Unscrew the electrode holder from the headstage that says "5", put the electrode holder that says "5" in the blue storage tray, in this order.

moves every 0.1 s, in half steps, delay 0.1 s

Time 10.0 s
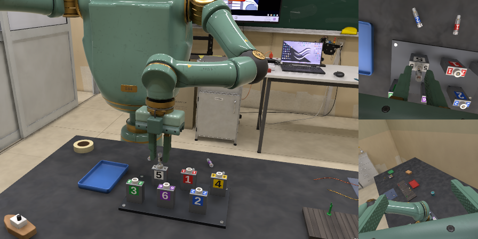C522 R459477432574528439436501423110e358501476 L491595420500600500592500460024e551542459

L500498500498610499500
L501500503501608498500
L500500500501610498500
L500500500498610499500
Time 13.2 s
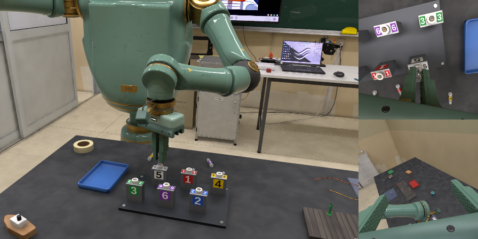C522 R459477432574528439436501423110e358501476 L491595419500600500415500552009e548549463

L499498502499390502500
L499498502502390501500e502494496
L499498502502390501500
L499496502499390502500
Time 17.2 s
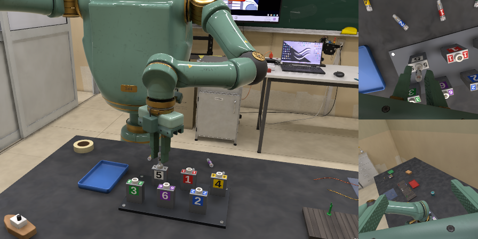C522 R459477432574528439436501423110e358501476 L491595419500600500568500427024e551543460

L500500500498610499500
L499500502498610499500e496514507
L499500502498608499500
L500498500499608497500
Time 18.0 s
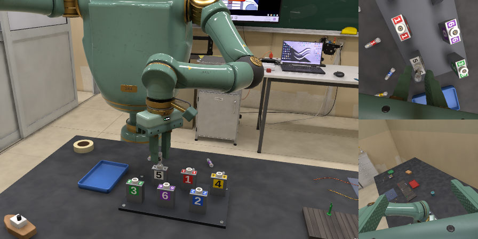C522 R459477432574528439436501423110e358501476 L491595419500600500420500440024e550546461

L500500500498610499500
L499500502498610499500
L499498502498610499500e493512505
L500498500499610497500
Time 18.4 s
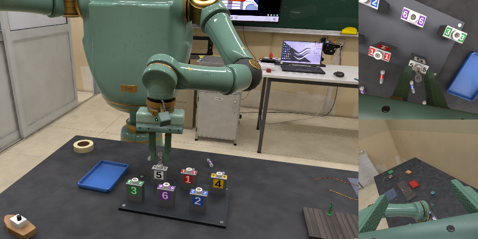C522 R459477432574528439436501423110e358501476 L491595419500600499404500530024e548549463

L502500501499610497500
L500500500500608500500
L500500500500610500500e493512505
L499498502500586500500
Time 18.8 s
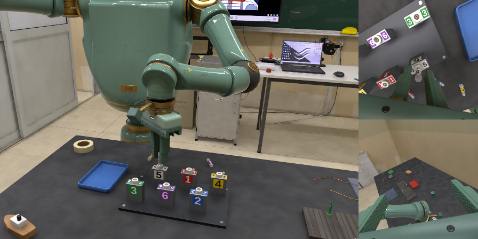C522 R459477432574528439436501423110e358501476 L491595419500600500448500585024e548550463

L499498502500540500500
hold
hold
L502500501500500500476
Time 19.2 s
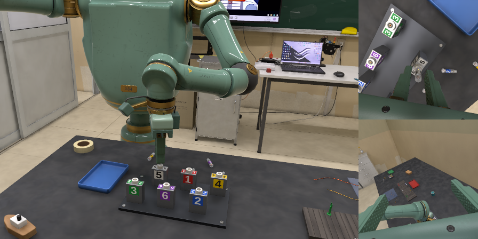C522 R459477432574528439436501423110e358501476 L491595419500600500485500599024e547551464

hold
hold
hold
L500498500500474500500
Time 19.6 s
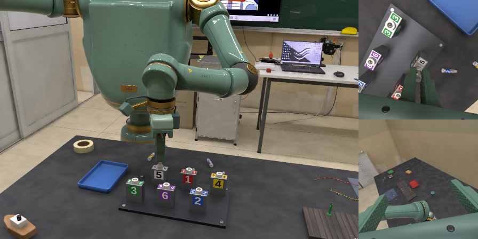C522 R459477432574528439436501423110e358501476 L491595419500600500485500599009e547551464

L500498500500430500500
L500498500500400500500e504494497
L500498500500390500500
L500498500500390500500
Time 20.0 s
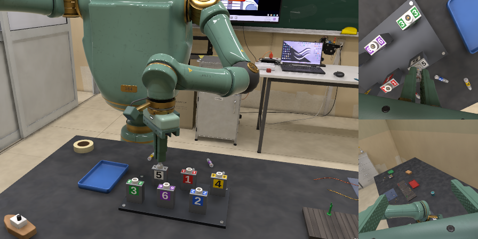C522 R459477432574528439436501423110e358501476 L491595419500600500435500576009e548550463

L500498500500390500500
L500498500499390502500e504494496
L500498500499392502500
L499498502499390502500
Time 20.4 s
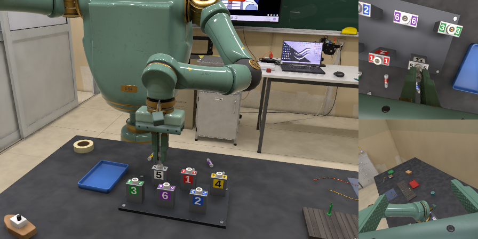C522 R459477432574528439436501423110e358501476 L491595419500600500400500503009e549548462

L499498502499390502500
L499498502501390503500e502494496
L499496502501390503500
L497496501500392500500
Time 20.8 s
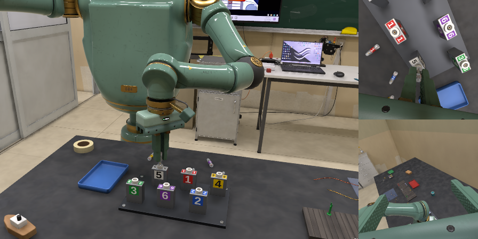C522 R459477432574528439436501423110e358501476 L491595419500600500424500435009e550546461

L497496501499390502500
L497496501501390503500
L498496499501390503500e503494499
L498496499499390502500
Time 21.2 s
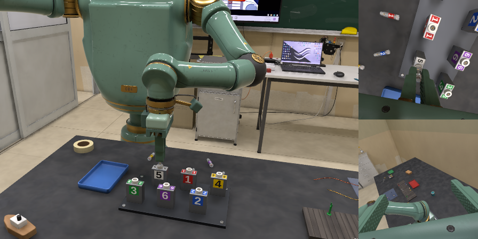C522 R459477432574528439436501423110e358501476 L491595419501600500497500400009e551543460

L498496499499392502500
L498496499499390502500
L498496499499390502500
L498496499499390502500e504496500
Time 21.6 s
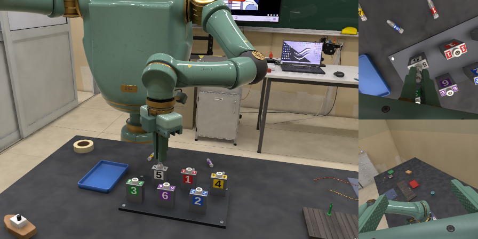C522 R459477432574528439436501423110e358501476 L491595420501600500572500431009e551541459

L498496499497390501500
L498496499497392501500
L498496499499392502500
L498496499499390502500
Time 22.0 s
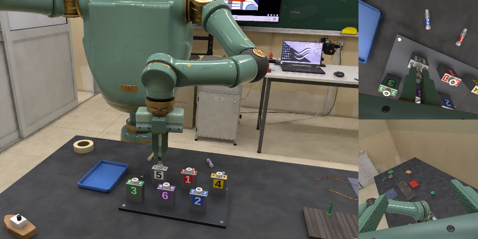C522 R459477432574528439436501423110e358501476 L491594420501600500600499507009e552540458

L498496499497390501500
L500496500497416501500
L500496500499460502500e502502501
hold
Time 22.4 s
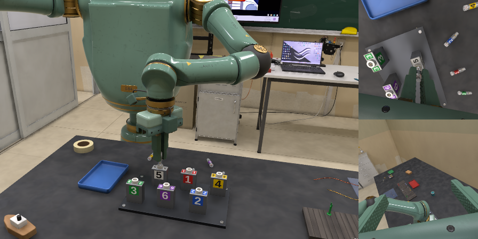C522 R459477432574528439436501423110e358501476 L491594420500600500565500576009e553538457

hold
L500496500498500499500
hold
hold
L500496500497500501515
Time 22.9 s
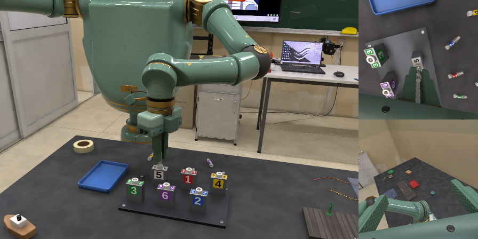C522 R459477432574528439436501423110e358501476 L491594420500600500564500577009e552538458

hold
L499500502500500500500
hold
L500500500500524500500
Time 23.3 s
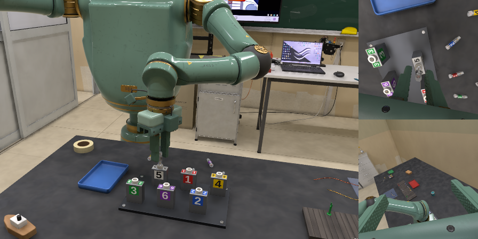C522 R459477432574528439436501423110e358501476 L491594419500600500564500577024e553538458

L500500500500570500500
L501502503499600497500
L501500503499610497500
L500498500498610499500
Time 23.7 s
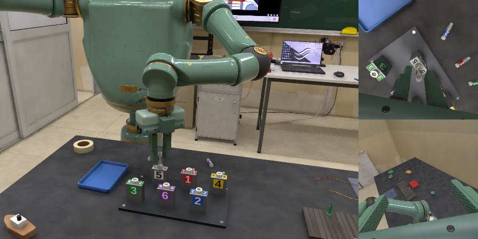C522 R459477432574528439436501423110e358501476 L491594419500600500591500541024e552539458

L500500500500610500500e495514506
L500500500501608498500
L500500500499610497500
L502500501498610499500
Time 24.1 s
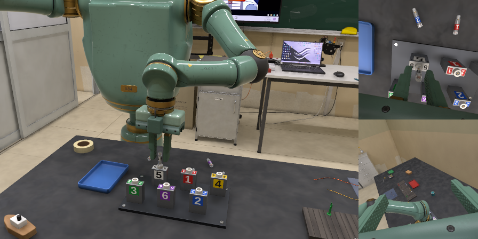C522 R459477432574528439436501423110e358501476 L491594419500600500587500451024e551541459

L501500503498610499500
L502498501499610497500e496512504
L500498500499608497500
L499500502500608500500
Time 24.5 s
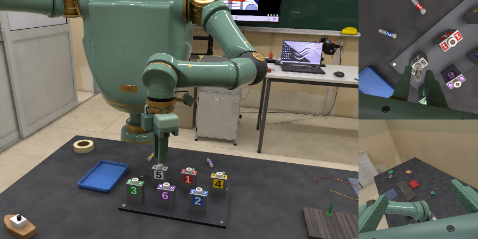C522 R459477432574528439436501423110e358501476 L491594419500600499532499405024e551543460

L499500502500610500500
L500498500498610499500
L500498500498610499500e493512505
L499500502499610497500
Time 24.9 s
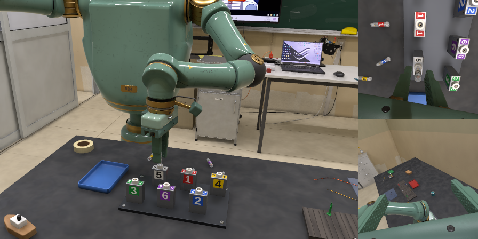C522 R459477432574528439436501423110e358501476 L491594419500600500452500412024e551545461

L500500500499610497500
L500500500498610499500
L501500503500610500500e496512507
L501498503500610500500
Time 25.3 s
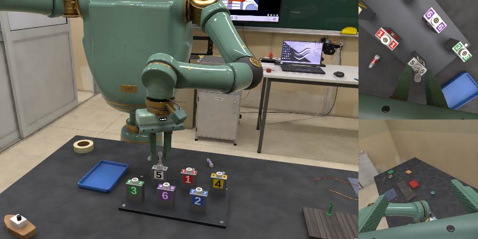C522 R459477432574528439436501423110e358501476 L491595419500600500401500488024e549548462

L500498500498610499500
L500498500498610499500
L500500500499610497500e493512505
L500500500499608497500
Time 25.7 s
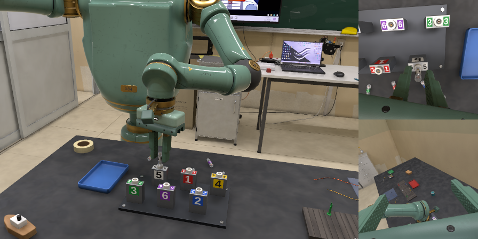C522 R459477432574528439436501423110e358501476 L491594419500600500425500566024e548549463

L500500500500610500500
L499498502500584500500
L501498503500540500500
L502500501500510500500
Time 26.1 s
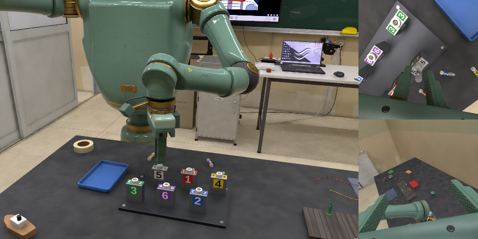C522 R459477432574528439436501423110e358501476 L491594419500600500480500598024e547550463

L500500500
L500500500500498500476
hold
hold
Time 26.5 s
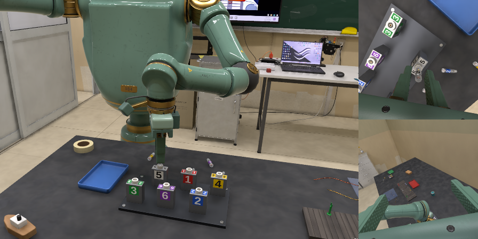C522 R459477432574528439436501423110e358501476 L491594419500600500485500599015e547551463

L500498500
L500498500500476500500e497502501
L500496500500432500500
L500496500500400500500
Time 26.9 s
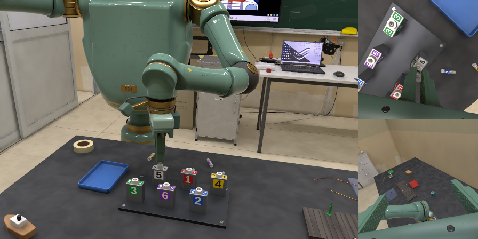C522 R459477432574528439436501423110e358501476 L491594419500600500477500597008e547551464

L500496500500392500500
L500496500500390500500e504492496
L500496500499388502500
L500496500499390502500
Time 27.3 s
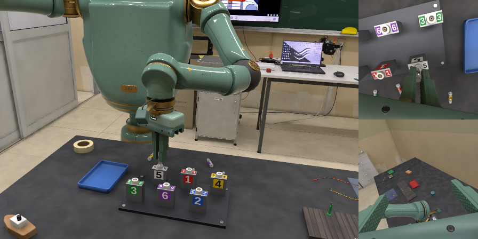C522 R459477432574528439436501423110e358501476 L491594419500600500415500552009e548549462

L500496500500390500500
L499496502500392500500e502492496
L499496502499392502500
L499494502499392502500
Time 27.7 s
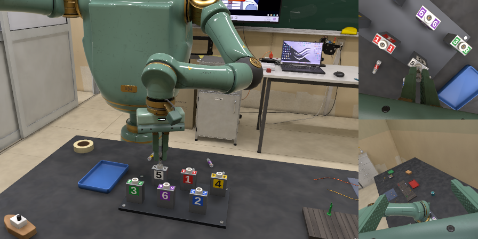C522 R459477432574528439436501423110e358501476 L491594419501600500404501471009e549547461

L499494502501388503500
L497492501501388503500
L497492501499392502500e503492495
L499492502500416500500
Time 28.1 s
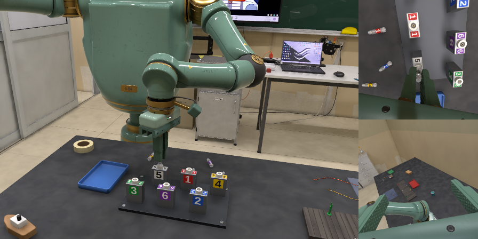C522 R459477432574528439436501423110e358501476 L491594419500600500457500410009e551544460

L502498501500460500500
L501500498500490500500
hold
hold
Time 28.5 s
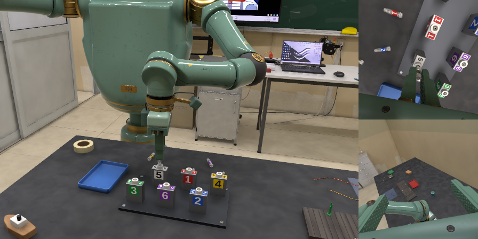C522 R459477432574528439436501423110e358501476 L491593419500600499494499400009e551543460

L501494503
L501490503502502501500
L499486502502506501500
L499482502500510500500
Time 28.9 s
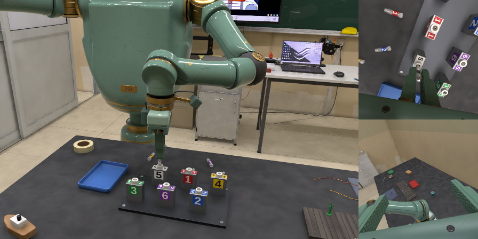C522 R459477432574528439436501423110e358501476 L491592419500600500493500400009e551542459

L497478501498518499500
L495474502497528501500
L487474505492536503500
L481476506487540505500
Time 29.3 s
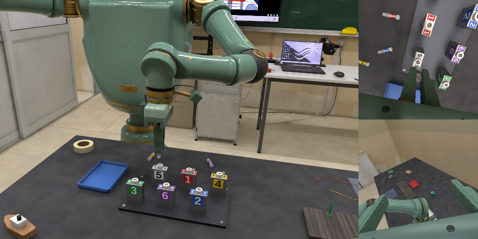C522 R459477432574528439436501423110e358501476 L490588420500600499480499402009e551541458

L473482509479544507500
L468486511473548509500
L465490512468548506500e505534527
L464494514464546505500e504538529
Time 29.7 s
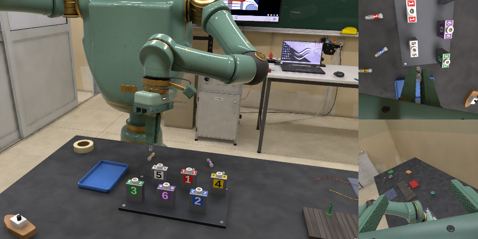C522 R459477432574528439436501423110e358501476 L485584421492599485449483416009e553543461

L462500514461546503500
L462502513462546499500
L463504511464546496500
L463506511466544492500
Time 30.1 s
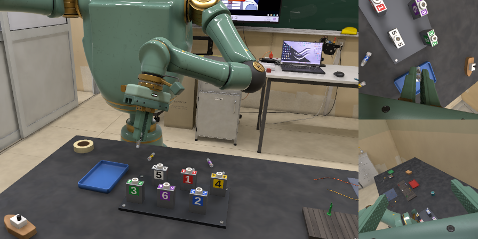C522 R459477432574528439436501423110e358501476 L477583424482591464424463446009e553551466

L461508512470544488500
L460510509477542484500
L461510507480542481500
L464514509481542480500
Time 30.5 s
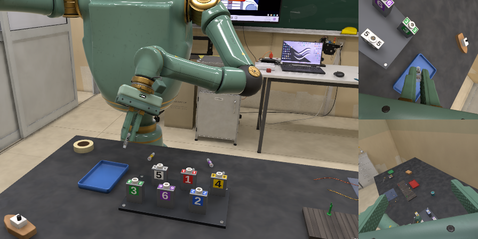C522 R459477432574528439436501423110e358501476 L468585426475584452409463483009e551554468

L464516509482540478500
L465518507480540477500
L467520508479540479500
L470524507479538479500
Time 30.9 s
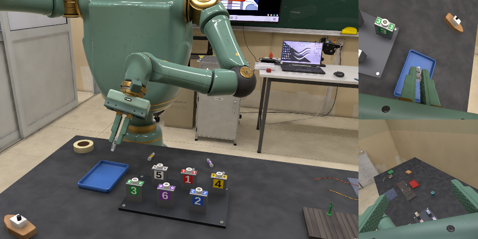C522 R459477432574528439436501423110e358501476 L460589427473581448404479517009e546554465

L474528507478534480500
L479530507478528485500
L483528507485516495500
L488528505488506501500
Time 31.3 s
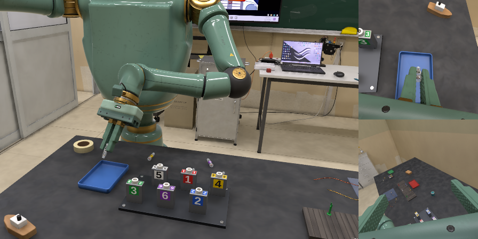C522 R459477432574528439436501423110e358501476 L454595429471576443410498543009e542554464

L492526503491502505500
L495524502493500505500
L498520504493500505500
L498514504494500504500
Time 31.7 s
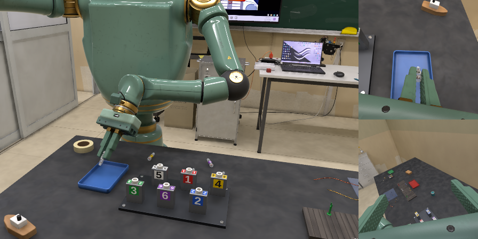C522 R459477432574528439436501423110e358501476 L452601429468572438411500546009e542557467

L499510502495500502500
L501508503
L502504501499500502500
hold
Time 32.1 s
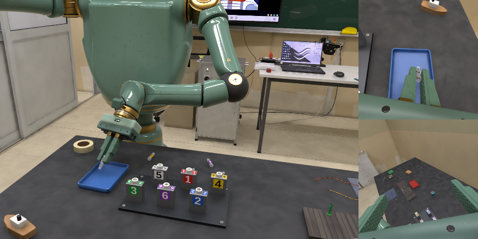C522 R459477432574528439436501423110e358501476 L452604430466569436411500546009e542558468

hold
hold
L502508496497500501500
L504518493495500502500
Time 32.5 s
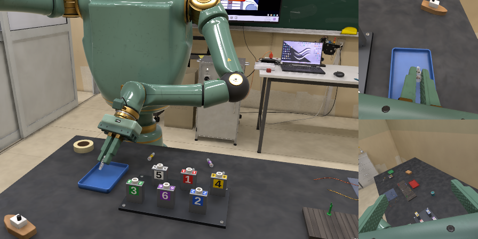C522 R459477432574528439436501423110e358501476 L452604429466568435411499546009e542558468

L504524493495498502500
L503524495495498502500
L503520499495500502500
L501514503496500503500
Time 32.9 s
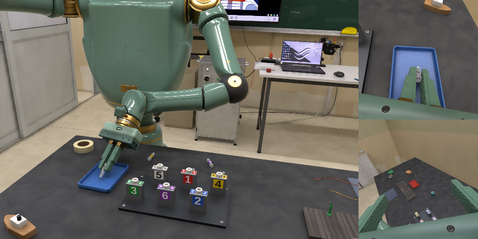C522 R459477432574528439436501423110e358501476 L453610428466565432411500545009e542560470

hold
hold
L500500500500500500513
hold
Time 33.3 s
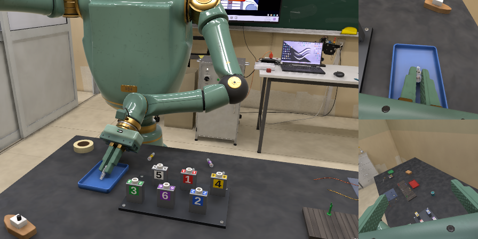C522 R459477432574528439436501423110e358501476 L453611428465564431411500545009e542561471

hold
hold
L499496502501500498505
L502484505504500497500
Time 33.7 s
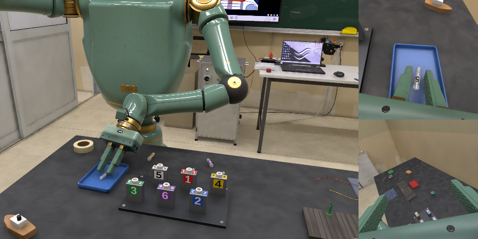C522 R459477432574528439436501423110e358501476 L453611428465564432411500545027e542561471

L506470510509500495509
L510454516514500494500
L510438521518500491510
L511430523521500488500
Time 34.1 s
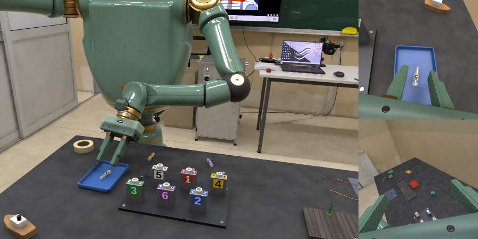C522 R459477432574528439436501423110e358501476 L454603431468571437411500545045e544559469

L511432523521500488504
L509446518516500490500
L508460515512500493500
L505478509
